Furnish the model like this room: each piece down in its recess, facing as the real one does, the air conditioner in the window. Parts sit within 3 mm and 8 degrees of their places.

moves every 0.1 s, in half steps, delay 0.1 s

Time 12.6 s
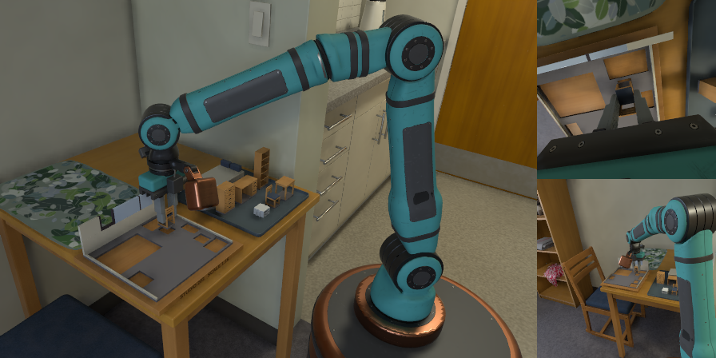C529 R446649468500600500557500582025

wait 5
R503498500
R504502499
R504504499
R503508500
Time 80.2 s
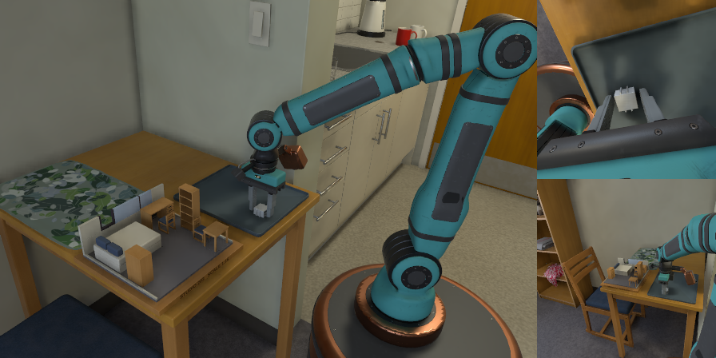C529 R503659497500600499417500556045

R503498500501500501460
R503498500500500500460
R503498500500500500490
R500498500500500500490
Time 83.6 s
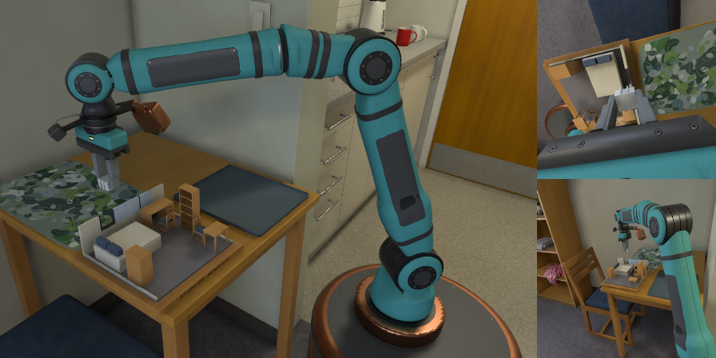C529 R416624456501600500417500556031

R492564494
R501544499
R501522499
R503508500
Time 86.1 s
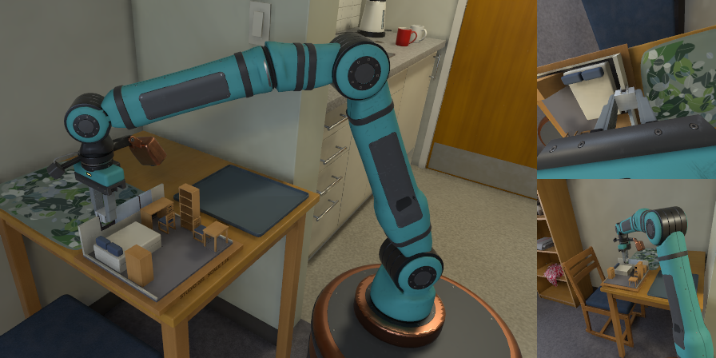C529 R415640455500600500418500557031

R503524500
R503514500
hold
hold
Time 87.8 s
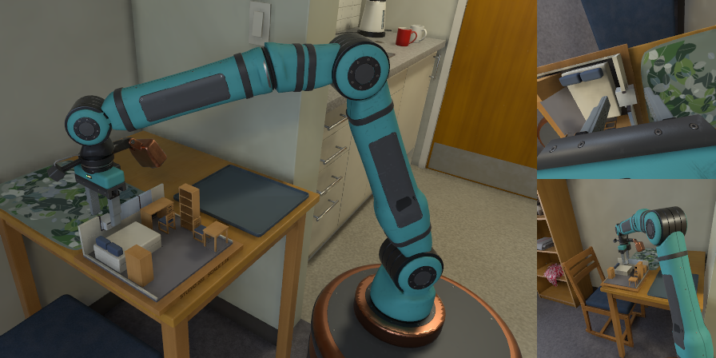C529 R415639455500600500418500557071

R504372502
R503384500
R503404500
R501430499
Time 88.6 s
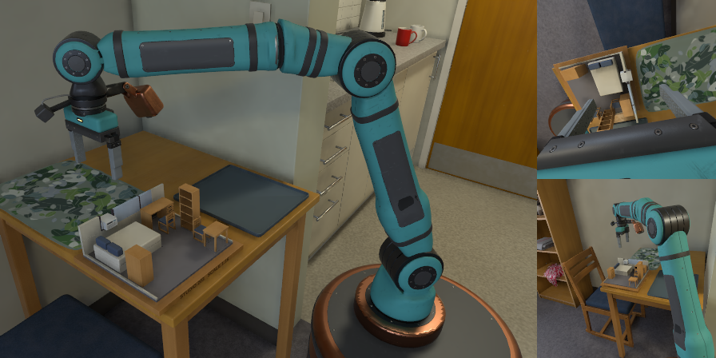C529 R415609455500600500417500556110

hold
hold
hold
hold
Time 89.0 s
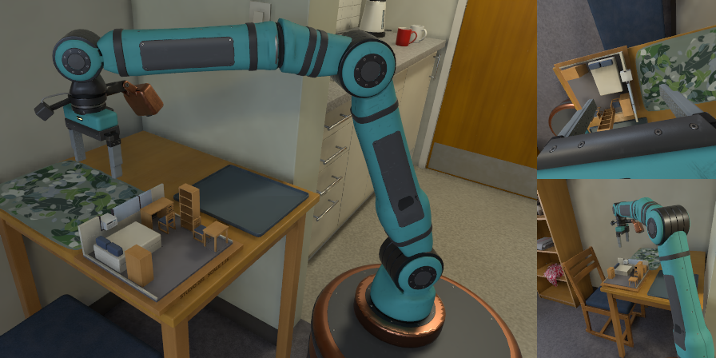C529 R415609455500600500417500556110

hold
hold
hold
hold
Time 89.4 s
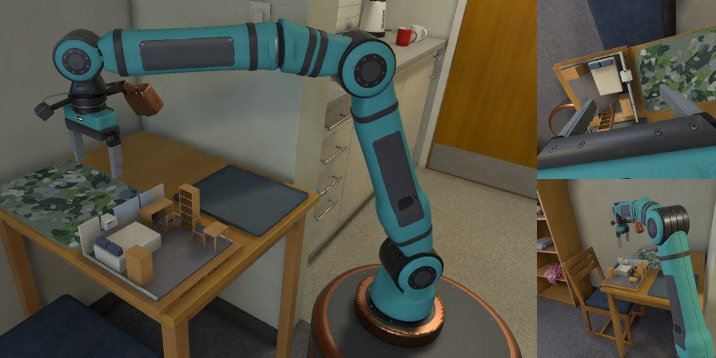C529 R415609455500600500417500556110

done
